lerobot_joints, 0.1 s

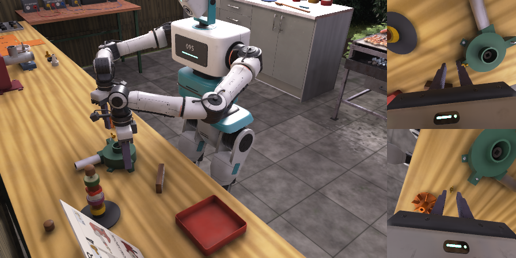R joints 77 27 -74 90 -102 100 -45, 491 -113 69, 0 0 -100, 96 28 0, 32. L joints 76 20 -65 65 -111 101 16, 579 153 67, 0 -1 -100, -40 -92 1, 33. Torso joints 365. Base. Camera 1023 1011 792, -56 -63 -53, -75 66 0
{"right_j1.pos": 76.9, "right_j2.pos": 26.6, "right_j3.pos": -73.8, "right_j4.pos": 90.2, "right_j5.pos": -101.8, "right_j6.pos": 100.1, "right_j7.pos": -45.4, "right_grip.pos": 25, "left_j1.pos": 75.6, "left_j2.pos": 20.1, "left_j3.pos": -65.4, "left_j4.pos": 65.2, "left_j5.pos": -110.6, "left_j6.pos": 101.1, "left_j7.pos": 16.4, "left_grip.pos": 26, "t1.pos": 364.8, "forward.pos": 0.0, "left.pos": 0.0, "turn_left.pos": 0.0}

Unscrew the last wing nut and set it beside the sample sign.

{"right_j1.pos": 76.8, "right_j2.pos": 26.6, "right_j3.pos": -73.8, "right_j4.pos": 90.2, "right_j5.pos": -101.8, "right_j6.pos": 100.0, "right_j7.pos": -45.5, "right_grip.pos": 25, "left_j1.pos": 73.4, "left_j2.pos": 24.4, "left_j3.pos": -64.8, "left_j4.pos": 75.2, "left_j5.pos": -109.5, "left_j6.pos": 103.1, "left_j7.pos": 21.5, "left_grip.pos": 25, "t1.pos": 364.8, "forward.pos": 0.0, "left.pos": 0.0, "turn_left.pos": 0.0}
